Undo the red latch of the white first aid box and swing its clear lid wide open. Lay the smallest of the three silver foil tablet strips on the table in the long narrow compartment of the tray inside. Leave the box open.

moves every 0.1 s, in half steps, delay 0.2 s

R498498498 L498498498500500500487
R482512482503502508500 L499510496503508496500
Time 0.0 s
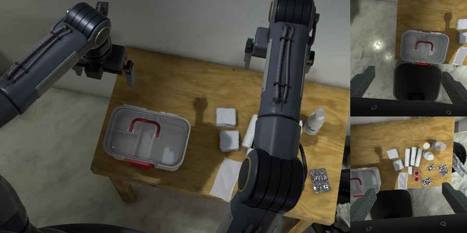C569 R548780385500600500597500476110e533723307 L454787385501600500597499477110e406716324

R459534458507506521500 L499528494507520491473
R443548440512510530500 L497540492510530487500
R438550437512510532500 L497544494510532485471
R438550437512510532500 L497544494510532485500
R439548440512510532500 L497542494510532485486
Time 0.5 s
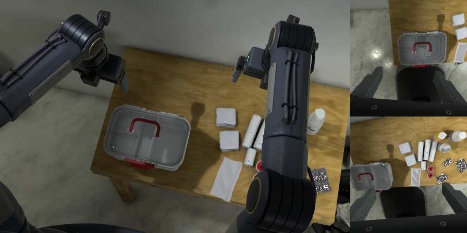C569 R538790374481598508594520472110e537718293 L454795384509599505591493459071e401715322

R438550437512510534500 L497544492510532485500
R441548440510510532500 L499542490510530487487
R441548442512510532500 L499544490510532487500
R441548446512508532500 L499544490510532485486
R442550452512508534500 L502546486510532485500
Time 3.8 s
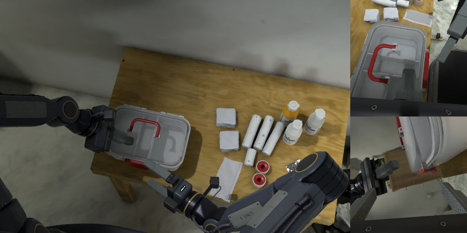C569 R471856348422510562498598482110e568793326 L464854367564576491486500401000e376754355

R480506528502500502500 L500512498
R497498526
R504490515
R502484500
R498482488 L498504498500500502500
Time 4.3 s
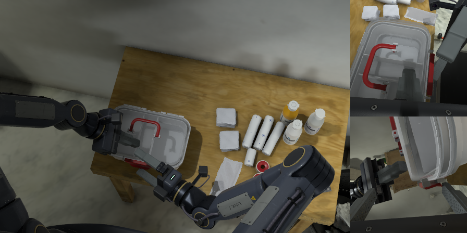C569 R466857356421507561496599483110e564795330 L466858367564576492486500401000e376757357

R496480481
R497478479498500502500 L498504498
R496478483494500503500
R497474490494500503500
R497474494494500503500
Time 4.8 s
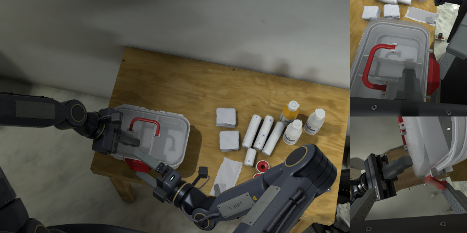C569 R465853353421509561496598481110e565792329 L466858367564576492487501401000e377756357

R498484498496500501500
R500494498
hold
hold
R500514498494502501500 L468472510501500496500
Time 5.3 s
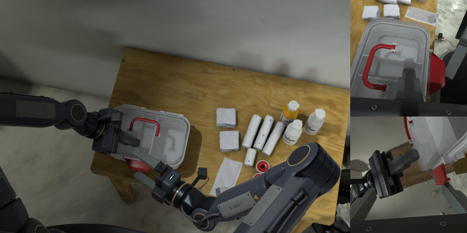C569 R465849352421510560495597477110e565788329 L466858367564576492487500401000e377756357

R500526502490502503500 L438442526499500490517
R504520517488500502500 L414442539500498484500
R510506534486500502500 L407460544502498482532
R510482532483500504500 L411474549502498482500
R510460517481500506500e506444485 L427480547500498482540
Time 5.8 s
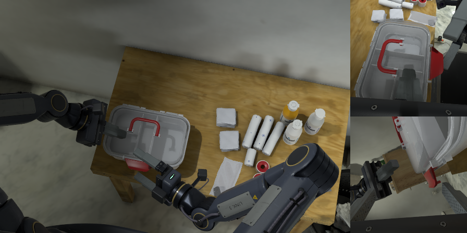C569 R466853354421513560493595469110e565788329 L452849374570571492488502401000e359757345

R510444515477500505500e507422477 L456486541500498482500
R509434525471500506500e504406470 L483490534502498484521
R507430535467500508500e501402464 L498494532502498486500
R511430542467500508500 L502494531502498488509
R514434550467500508500 L504494531502498486500
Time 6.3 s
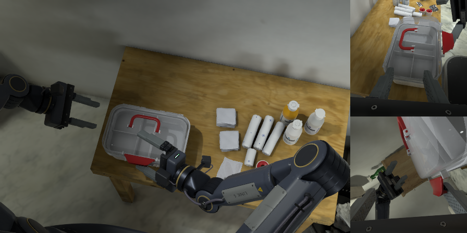C569 R468841361420522556488585449110e566766322 L440845385580559494490505401052e350766340

R513440554467500508500 L504494531502498486508
R514448560467500508500 L504496531502498488500
R516456563469502508500e469450494 L503496527501498490509
R518464565469502508500e440440510 L503494527502498488500
R515468567468500510500 L502494529502498486496
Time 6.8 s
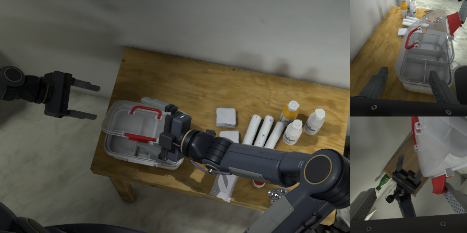C569 R472825376418533547483565426110e564750315 L440844393587550496492507401076e348775342

R514476562471500508500 L524500517
R513484552475500505500 L553506497501500496492
R511490538483502504500 L569510485
R509494525488502502495 L571512481500500500488
R525488493496494497500 L555506493490494501500
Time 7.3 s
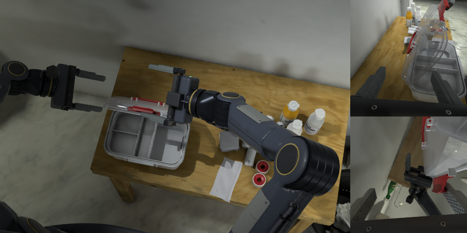C569 R475819392416539538480543412110e551742320 L448845397590543497493508401070e351782347

R552476454505484491490 L531496508478486499490
R573474433510480487500 L515492520472480496500
R578480428510478485496 L513494526472480496500
R572494441510476483500 L514498530470480496500
R562506456511472481497 L513502536470480496500
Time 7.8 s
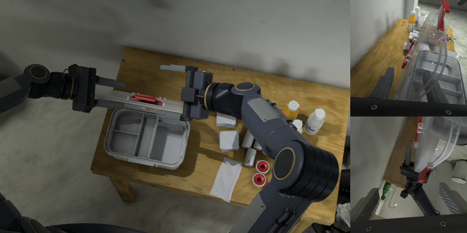C569 R487815385415544530492545411096e552735310 L458845399591541500503492400048e356782352

R554520471511470479500 L511508538470482496500
R552526477511470479496 L511512538470482496500
R555530477513470479500 L511516536468480496500
R555532479513472481497 L510520534470482496500
R557534479513472479500 L510524532471482494500
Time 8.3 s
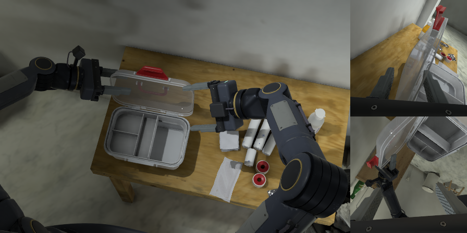C569 R505819375419558512526553419089e553734308 L462848410592538505521461410048e362785357

R555532479511472479496 L508526531471482494500
R557530479511472479500 L509530527469482494500
R559530482511472479496 L507530525471482494500
R557530481513472481500 L506534519472482496500
R559532482513470479497 L504538517472482498500
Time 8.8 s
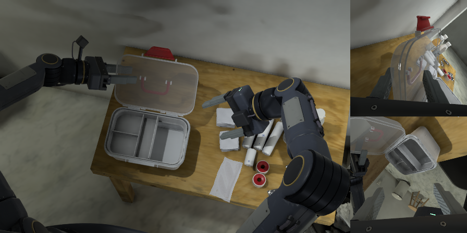C569 R519827370429570500552554434078e555736309 L464855417593536509531439427048e368792361

R557532481511472479500 L502540512472484498500
R559532482511472479496 L501542508472484498500
R559530482513472479500 L501538504474484497500
R559530484513472479497 L500538500476484497500
R559530484511472479500 L499536496476484497500
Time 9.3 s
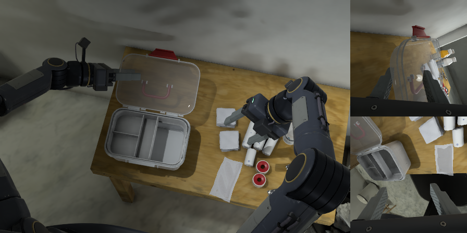C569 R534836365444583492577548457071e556738310 L465866421592537514539422451048e372798364

R557532483511472479496 L497530494478486497503
R555532483513472479500 L489524491486492498500
R554534485513472479500 L479520487494498499510
R554538487513472479500 L459508489
R554546487511472479500 L437496490500500502517
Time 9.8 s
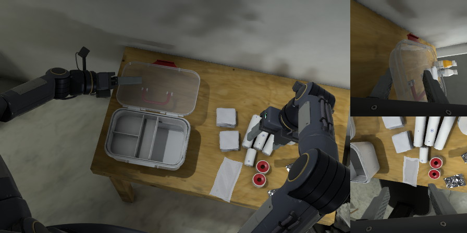C569 R551846361465593489593533487064e557739310 L463875420591537517541414471049e371803363

R554552485511472479500 L429470489
R554558487513472479497 L432448483500500500508
R552564489513472479500 L441428476e458430470
R548568488513472479500 L445416473500500500507
R548570488513472479500 L447410473
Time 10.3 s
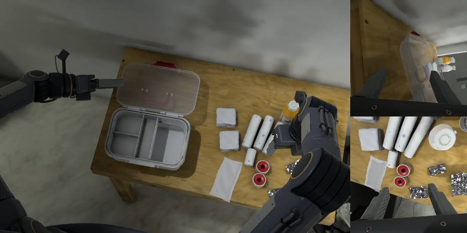C569 R564859358483598493598517512064e560744312 L447868417591538518542414471074e360792356

R548568490513472479500 L449412473
R533550492508480485500 L464436479
R512518498 L487474490
R502502500502498498500
hold
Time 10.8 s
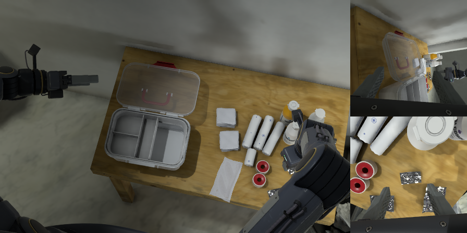C569 R575875356500600500594500535061e562750316 L435848411591538518542414471081e353775348

hold
L500498498
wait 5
L502496498
hold
hold
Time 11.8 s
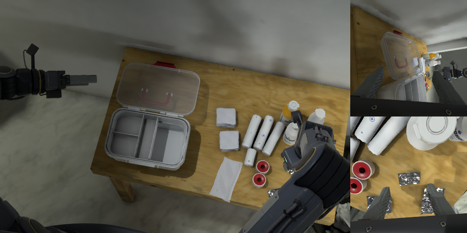C569 R575875356500600500594500535061e562750316 L435848411591538517541414471081e353775348

hold
R500534502500494500500
R499568504500490500500
R499564504
R500538500
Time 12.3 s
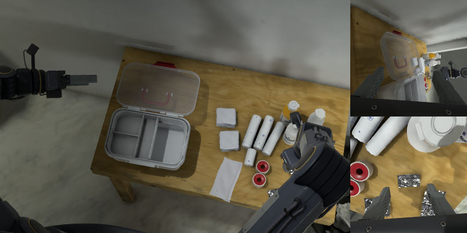C569 R575884357500600500592500539061e564756319 L435848411591538518542414471081e353775348

R500516498
hold
hold
R500500500500498500497
R500500500500498500497
hold
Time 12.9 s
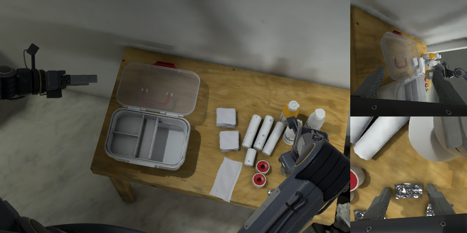C569 R575887357500600500592500539061e564760321 L435848411591538518542414471081e353775348

R500498498500500500497
hold
hold
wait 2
R500500500500500500497
hold
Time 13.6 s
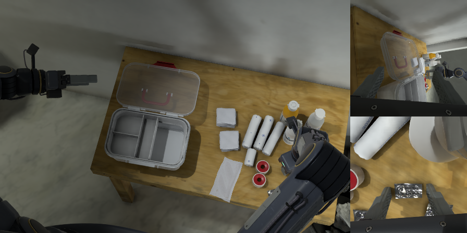C569 R575887357500600500592500540058e565760321 L435848411591538518542414471081e353775348

R498498498500500500497
R498498498
R500498498502500500497
hold
R500500500500500500497
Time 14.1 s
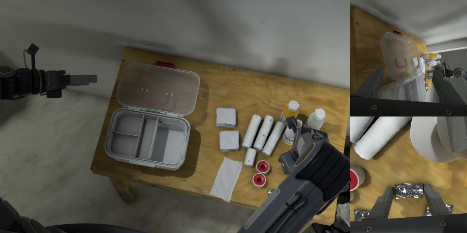C569 R575887357500600500592500540049e565760321 L435848411591538518542414471081e353775348

hold
R500498500500500500497
R500498498
R500498498500500500497
hold
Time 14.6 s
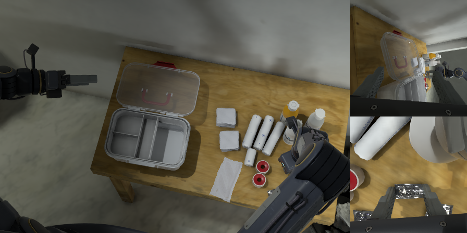C569 R575887357500600500592500540044e565760321 L435848411591538518542414471081e353775348

R500500500500500500497
R500500498500500500497
R500498498500500500497
R500498498500500500497
R500500500500500500497
R498480500500500500497
R498444500500500500497
R486414500502496500497
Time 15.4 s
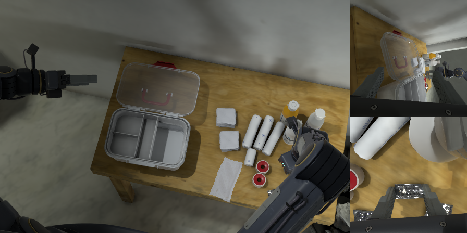C569 R575887357500600500592500540044e564759320 L435848411591538518542414471081e353775348

R467408502500490500497
R447414507500484500497
R432422511500482500497
R418438511500478500497
R408458512500472500497
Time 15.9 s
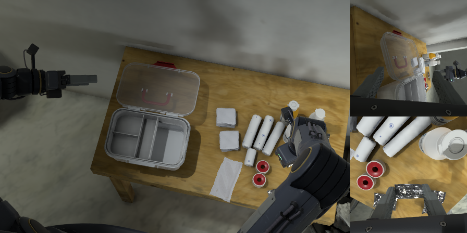C569 R567866358500600501588500547044e556741313 L435848411591538518541414471081e353775348

R399476513498470500500
R397486515498472500497
R393492516500472502497
R395494516500472502500
R395494516500472500497
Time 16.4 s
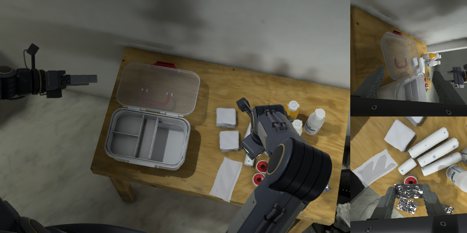C569 R541857362501600500573500568044e544735317 L435848411591538518541414471081e353775348

R393492516502472500500
R397492515502472502500
R395494514500472502500
R393494516500472500500
R395492514500474500500
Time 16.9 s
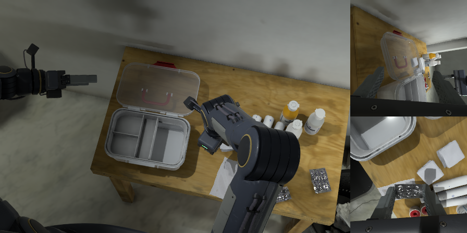C569 R509856368500600500551500586044e531735324 L435848411591538518542414471081e353775348

R395496516500472500500
R397504517500474500500
R397514515502476500500
R397524515502476502500
R426524510500482502500
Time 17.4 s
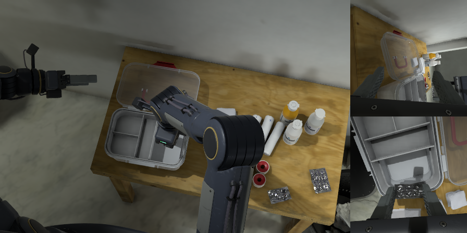C569 R481856372500600500528500596044e515740331 L435848411591538518542414471081e353775348

R465514503
R492502499
R502498498502500500500
hold
hold
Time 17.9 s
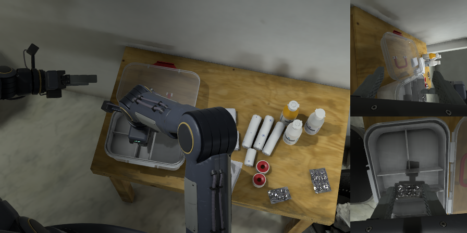C569 R471860374500600500521500598044e509744335 L435848411591538518541414471081e353775348

hold
hold
R502498498500500500497
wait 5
R500524502
R497546506
R499548504
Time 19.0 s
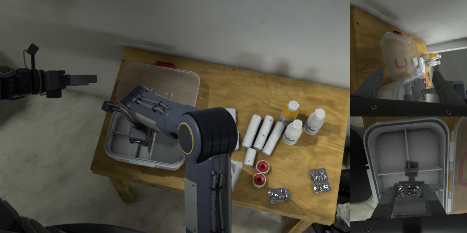C569 R471860374500600500521500598044e509745336 L435848411591538518541414471081e353775348

R500538500
R500532498
R500526498
R500514498
hold
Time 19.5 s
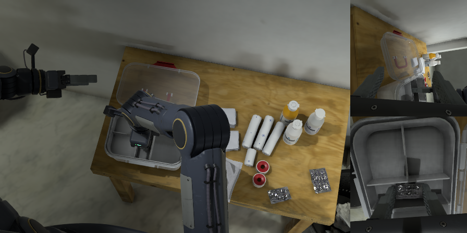C569 R471872375500600500521500598044e506752340 L435848411591538518541414471081e353775348

hold
hold
R502500498
R502500498500500500512
hold
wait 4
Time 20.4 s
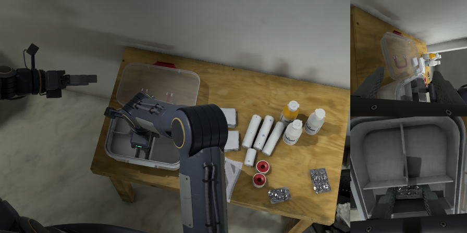C569 R471873375500600500521500598055e506753340 L435848411591538518541414471081e353775348

R500478498
R500442498
R501416494
R502412484
R503422464500500500509
